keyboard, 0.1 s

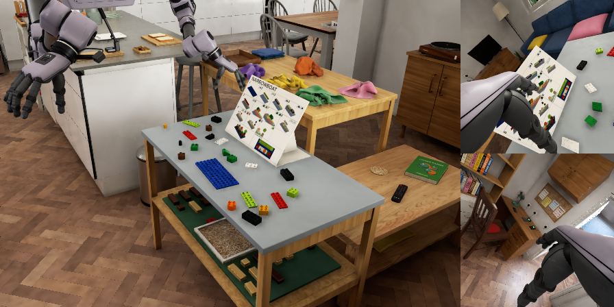R -443 379 940, -21 96 -20, -42 -27 -87, 96, tips 15 -12 123, 26 105 124, 5 106 125, -16 106 122, -40 102 103. L -1 587 1742, 0 100 0, -100 0 5, 96, tips 15 12 123, 26 -105 124, 5 -106 125, -16 -106 122, -40 -102 103. Base. Camera 869, 0 46 89, 100 -1 0

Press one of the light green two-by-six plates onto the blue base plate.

-
